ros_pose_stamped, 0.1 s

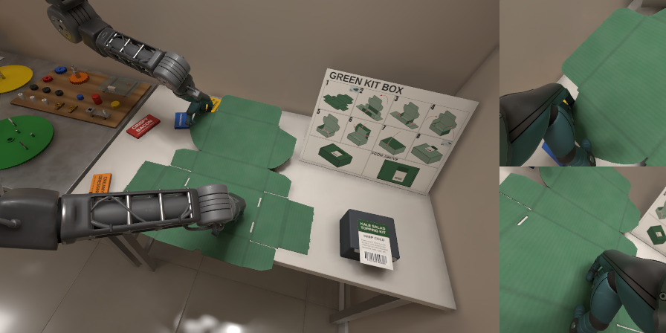R 519 -36 805, -4 -20 -98, 24 95 -20, 29, tips 16 16 107, 16 77 107, 6 43 74, -10 40 66. L 336 260 869, -6 -21 -98, -29 -93 22, 31, tips 15 -16 107, 16 -80 108, 6 -43 74, -10 -40 66. Base. Camera 617 -319 1455, -10 60 -79, 97 24 7
right_pose: {position: {x: 0.5189, y: -0.0363, z: 0.8049}, orientation: {x: -0.122, y: -0.987, z: 0.101, w: 0.009}}
right_gripper: {position: 0.0294}
right_thumb: {thumb_x: 0.0158, thumb_y: 0.0160, thumb_z: 0.1072}
right_index: {index_x: 0.0160, index_y: 0.0774, index_z: 0.1075}
right_middle: {middle_x: 0.0062, middle_y: 0.0433, middle_z: 0.0744}
right_ring: {ring_x: -0.0098, ring_y: 0.0403, ring_z: 0.0660}
left_pose: {position: {x: 0.3361, y: 0.2604, z: 0.8688}, orientation: {x: 0.983, y: -0.147, z: -0.013, w: 0.110}}
left_gripper: {position: 0.0309}
left_thumb: {thumb_x: 0.0154, thumb_y: -0.0158, thumb_z: 0.1072}
left_index: {index_x: 0.0156, index_y: -0.0799, index_z: 0.1076}
left_middle: {middle_x: 0.0062, middle_y: -0.0434, middle_z: 0.0743}
left_ring: {ring_x: -0.0101, ring_y: -0.0402, ring_z: 0.0657}
base: {forward: 0.0000, left: 0.0000, turn_left: 0.000}

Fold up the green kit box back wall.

right_pose: {position: {x: 0.5169, y: -0.0383, z: 0.8000}, orientation: {x: -0.123, y: -0.986, z: 0.109, w: 0.010}}
right_gripper: {position: 0.0342}
right_thumb: {thumb_x: 0.0156, thumb_y: 0.0156, thumb_z: 0.1065}
right_index: {index_x: 0.0140, index_y: 0.0874, index_z: 0.1105}
right_middle: {middle_x: 0.0062, middle_y: 0.0433, middle_z: 0.0741}
right_ring: {ring_x: -0.0095, ring_y: 0.0403, ring_z: 0.0662}
left_pose: {position: {x: 0.3353, y: 0.2447, z: 0.8998}, orientation: {x: 0.981, y: -0.158, z: 0.005, w: 0.115}}
left_gripper: {position: 0.0300}
left_index: {index_x: 0.0159, index_y: -0.0786, index_z: 0.1080}
left_middle: {middle_x: 0.0061, middle_y: -0.0433, middle_z: 0.0735}
left_ring: {ring_x: -0.0093, ring_y: -0.0402, ring_z: 0.0658}
base: {forward: 0.0002, left: 0.0000, turn_left: 0.000}
